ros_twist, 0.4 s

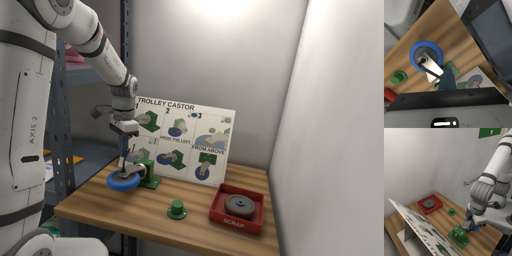R 154 433 125, 0 0 -100, -61 79 0, 0. Base. Camera 290 -273 469, 11 94 -32, 99 -9 10

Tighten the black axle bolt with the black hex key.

twist: {linear: {x: 0.053, y: -0.001, z: 0.000}, angular: {x: 0.00, y: 0.00, z: 0.00}}
gripper: {position: 0.000}
cmd_vel: {linear: {x: 0.000, y: 0.000}, angular: {z: 0.000}}
